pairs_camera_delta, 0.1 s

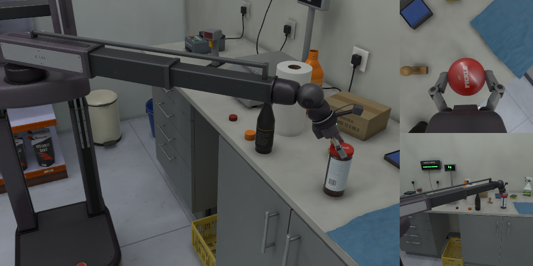R 413 48 1157, 57 76 32, -20 50 -84, 64. Camera 781, 0 -86 -51

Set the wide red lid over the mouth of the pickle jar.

position x=+0 y=+0 z=+0 grip=+6
